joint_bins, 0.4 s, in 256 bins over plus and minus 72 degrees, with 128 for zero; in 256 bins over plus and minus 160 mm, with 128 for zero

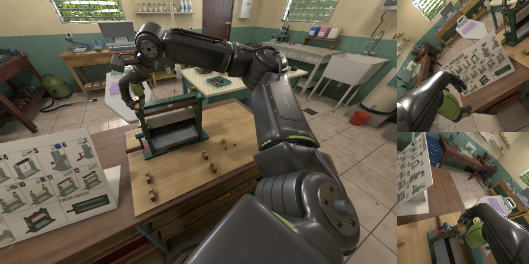R joints 116 45 -97 95 95 -67 25, 542 -160 278, 0 0 -100, 89 45 0, 17, tips 15 34 123, 25 65 126, 5 67 125, -10 42 56, -22 42 51. L joints 132 82 -84 119 103 -94 26, 353 331 339, 0 0 -100, -97 26 0, 40, tips 14 -20 124, 24 -74 126, 7 -75 125, -10 -40 66, -22 -40 59. Torso joints 431. Base. Head -41 42. Camera 88 -53 527, 56 -49 -67, -65 -76 0

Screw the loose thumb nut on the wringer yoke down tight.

130 127 126 130 124 127 138 6 128 128 128 128 128 128 128 128 128 128 128 128 128 128 128 128 128 128 128 128 128 128 106 128 128 128 128 128 128 128 128 128 128 128 128 128 128 128 128 128 128 128 128 128
